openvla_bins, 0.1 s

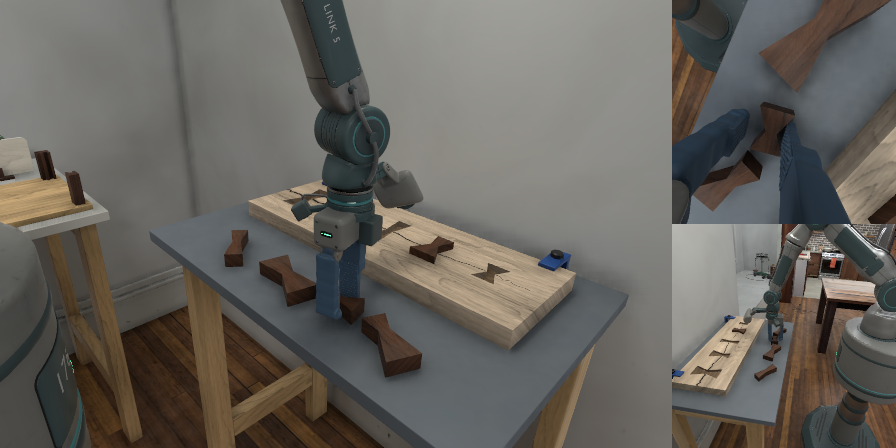R 18 107 682, -1 91 41, 52 -34 78, 44. Base. Camera 405, 2 -91 -41

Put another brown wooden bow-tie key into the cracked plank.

128 129 129 128 128 128 124 128 128 128
